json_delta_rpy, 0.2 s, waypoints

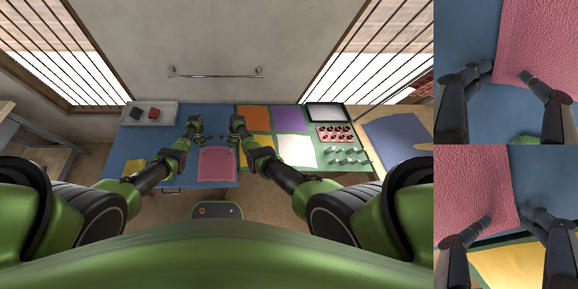R 534 -94 783, -2 5 -100, 98 -21 -3, 46, tips 0 -32 146, 12 31 146, -12 31 146. L 532 100 784, -2 -5 -100, -98 -21 3, 44, tips 0 31 146, 12 -30 147, -12 -30 147. Base. Head 0 63. Camera 98 0 1705, 45 0 -89, 0 -100 0

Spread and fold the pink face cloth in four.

{"right": {"position": {"x": 0.2, "y": 0.0, "z": -9.3}, "rotation": {"roll": -0.5, "pitch": 0.1, "yaw": 0.0}, "thumb": {"thumb_x": 0.0, "thumb_y": 0.1, "thumb_z": 0.0}, "index": {"index_x": 0.0, "index_y": -0.3, "index_z": 0.0}, "middle": {"middle_x": 0.0, "middle_y": 0.3, "middle_z": -0.2}}, "left": {"position": {"x": 1.0, "y": 0.4, "z": -9.0}, "rotation": {"roll": 0.2, "pitch": 0.0, "yaw": 0.0}, "thumb": {"thumb_x": 0.0, "thumb_y": 0.2, "thumb_z": 0.0}, "index": {"index_x": 0.0, "index_y": -0.2, "index_z": 0.0}, "middle": {"middle_x": 0.0, "middle_y": -0.2, "middle_z": 0.0}}, "base": {"forward": 0.0, "left": 0.1, "turn_left": 0.0}, "head": {"pan": 0.1, "tilt": 0.0}}
